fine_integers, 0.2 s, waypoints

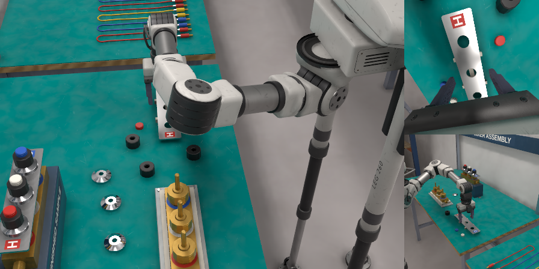R 556 -244 47, 0 0 -100, 99 -15 0, 78. Base. Camera 747 893 959, -18 -72 -67, -97 25 0
55585,-24411,4666,-23757,-20529,77,7771,0,0,0

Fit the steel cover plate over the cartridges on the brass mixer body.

55579,-24406,3444,-23760,-20518,79,7771,-12,15,1
